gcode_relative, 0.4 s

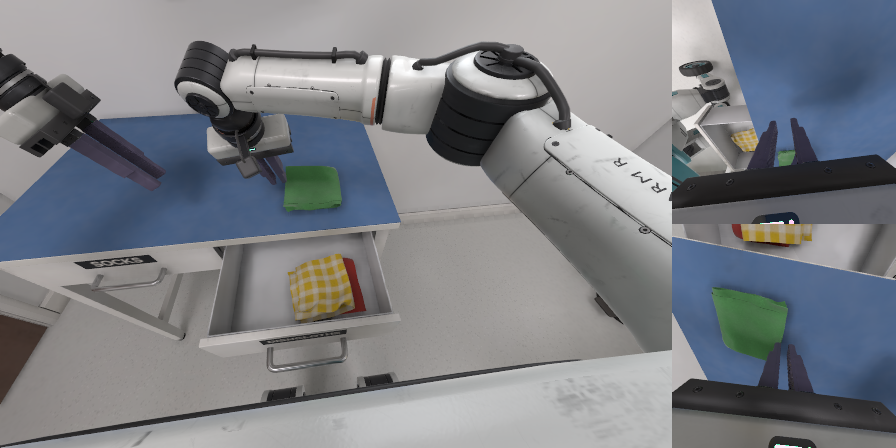R 567 75 804, 40 -11 -91, -1 99 -13, 13. L 527 298 860, 3 -42 -91, 100 8 0, 25. Base. Head -7 52. Camera 145 -9 1148, 62 -7 -78, -12 -99 0

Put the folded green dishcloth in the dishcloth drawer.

T1 G91 G1 X-1.6 Y-14.4 Z31.8 A1.1 B1.1 C-0.2 S28.2
